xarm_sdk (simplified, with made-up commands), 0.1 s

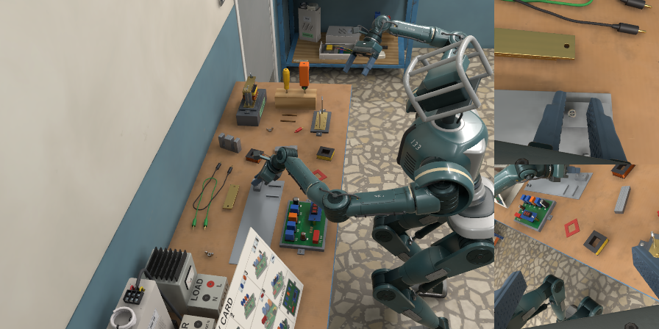R 331 -383 301, 42 67 -61, 62 -71 -34, 110. L 680 11 46, 64 -12 -76, -18 -98 0, 23. Base. Camera 301 1310 1357, 22 -71 -67, -97 -20 -11
right.set_servo_cartesian([330.9, -383.2, 301.5, -151.3, -45.5, 20.1])
right.set_gripper_position(850)
left.set_servo_cartesian([680.3, 11.0, 46.4, 179.9, -40.6, -10.5])
left.set_gripper_position(180)
base.move(0.0, 0.0, 0.0)

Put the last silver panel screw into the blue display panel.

right.set_servo_cartesian([331.0, -383.1, 301.4, -151.2, -45.5, 20.1])
left.set_servo_cartesian([679.6, 12.3, 34.4, 179.9, -40.6, -10.5])
base.move(0.1, 0.0, 0.0)
